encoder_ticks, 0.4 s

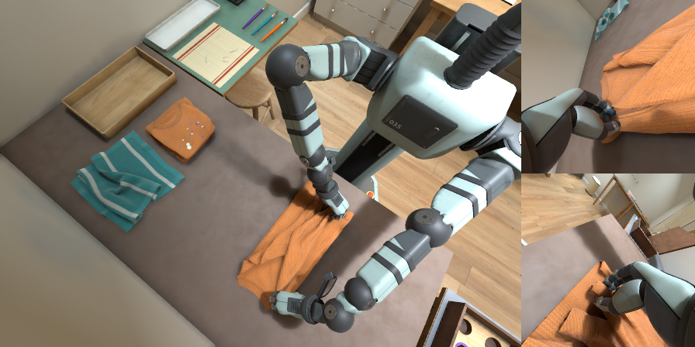R joints 118 23 34 123 1 -1 -89, 361 -24 806, -1 3 -100, 5 100 3, 15, tips 12 25 105, 18 53 105, 4 52 105, -11 53 103. L joints 83 -8 45 12 16 -47 -80, 678 3 794, 2 -3 -100, -51 86 -3, 9, tips 13 -30 104, 17 -53 105, 4 -52 105, -11 -48 102. Torso joints 665. Base. Camera 702 -131 1616, -33 -18 -93, -61 79 7
3388,2305,2431,3448,2060,2039,1035,15,12,25,105,18,53,105,4,52,105,-11,53,103,2991,1955,2563,2187,2224,1513,1142,9,13,-30,104,17,-53,105,4,-52,105,-11,-48,102,665,0,0,2048

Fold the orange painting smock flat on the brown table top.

3387,2306,2431,3448,2059,2038,1034,22,13,21,105,18,58,105,3,57,105,-11,58,103,2985,1955,2548,2185,2206,1511,1160,13,13,-29,104,17,-54,105,4,-52,104,-11,-49,102,665,0,0,2048
